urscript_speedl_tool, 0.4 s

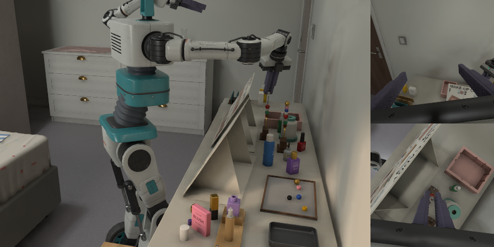R 383 414 1666, -8 95 30, 97 0 25, 13. L 85 70 2004, 96 29 3, 7 -14 -99, 128. Base. Camera 640, 0 33 95, 100 -1 0

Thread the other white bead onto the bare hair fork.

speedl(in_tool([-0.014, 0.000, 0.044, 0.00, 0.00, 0.00]), a=5) # right
rq_move(255) # right
speedl(in_tool([0.000, 0.000, 0.000, 0.00, 0.00, 0.00]), a=5) # left
rq_move(0) # left
set_base([0.000, 0.000, 0.000])
